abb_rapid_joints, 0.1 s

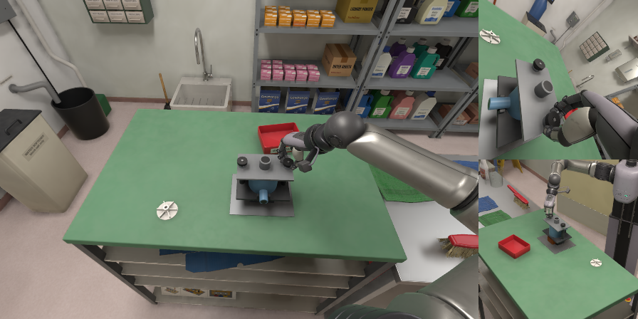R joints 106 93 77 120 -100 -57 18, 451 -305 155, 1 0 -100, 98 20 1, 20, tips 13 23 104, 20 55 106, 5 55 105, -9 36 47. Torso joints 826. Base. Head -22 48. Camera 124 -33 617, 62 -25 -74, -38 -93 0
MoveAbsJ [105.8,93.2,77.2,119.7,-100.2,-57.0,17.9], vmax, fine, tool0;
g_MoveTo 19.8;
Set_thumb [12.6,22.7,104.2];
Set_index [20.5,55.4,105.7];
Set_middle [4.9,54.8,105.0];
Set_ring [-8.5,36.1,47.0];
Set_torso [826.1];
Set_base [0.0,0.0,0.0];
Set_head [-22.1,47.9];

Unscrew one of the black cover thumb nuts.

MoveAbsJ [105.9,93.4,77.2,120.0,-100.3,-57.2,18.1], vmax, fine, tool0;
g_MoveTo 21.0;
Set_thumb [12.6,21.5,104.2];
Set_index [20.4,56.8,105.5];
Set_middle [4.5,56.0,104.9];
Set_ring [-8.5,35.8,47.2];
Set_base [-0.1,0.1,0.0];
